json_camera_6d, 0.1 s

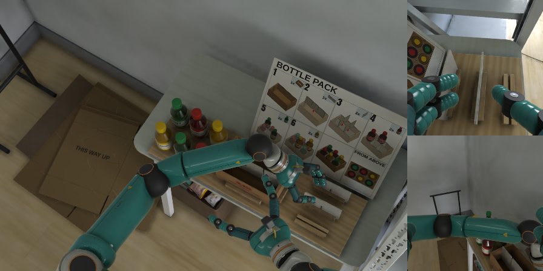R 84 148 1373, -52 -62 59, 82 -55 15, 126, tips 0 -75 146, 12 74 147, -12 74 147. L 308 152 1698, 71 52 49, -44 86 -28, 35, tips 0 27 145, 12 -26 147, -12 -26 147. Camera 1768, -7 -41 -91
{"right": {"position": [0.084, 0.148, 1.373], "rotation": [-0.229, -0.564, -0.793, 0.822, -0.548, 0.152], "gripper": 0.126, "thumb": [0.000, -0.075, 0.146], "index": [0.012, 0.074, 0.147], "middle": [-0.012, 0.074, 0.147]}, "left": {"position": [0.308, 0.152, 1.698], "rotation": [0.558, 0.017, -0.830, -0.437, 0.856, -0.276], "gripper": 0.035, "thumb": [0.000, 0.027, 0.145], "index": [0.012, -0.026, 0.147], "middle": [-0.012, -0.026, 0.147]}}

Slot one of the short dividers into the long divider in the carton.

{"right": {"position": [0.084, 0.148, 1.373], "rotation": [-0.229, -0.564, -0.793, 0.822, -0.548, 0.152], "gripper": 0.126, "thumb": [0.000, -0.075, 0.146], "index": [0.012, 0.074, 0.147], "middle": [-0.012, 0.074, 0.147]}, "left": {"position": [0.309, 0.154, 1.701], "rotation": [0.557, 0.017, -0.831, -0.436, 0.857, -0.275], "gripper": 0.034, "thumb": [0.000, 0.024, 0.145], "index": [0.012, -0.023, 0.147], "middle": [-0.012, -0.023, 0.147]}}
